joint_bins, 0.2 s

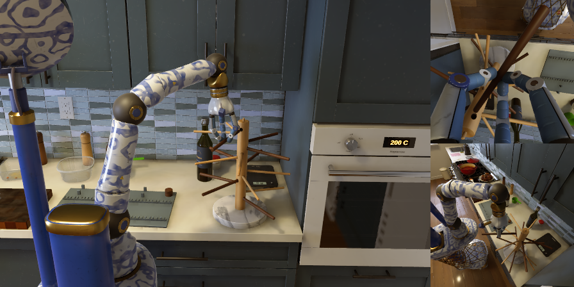R joints 27 11 -24 69 -2 97 -116, 330 -326 386, -5 -13 -99, 41 90 -14, 8, tips 0 -18 147, 4 6 146, -9 6 145. Torso joints 576. Base. Camera -969 -372 906, 92 5 -38, 7 -100 1

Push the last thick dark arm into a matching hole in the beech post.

128 135 129 118 131 131 130 0 128 128 128 128 128 128 128 128 128 128 128 128 128
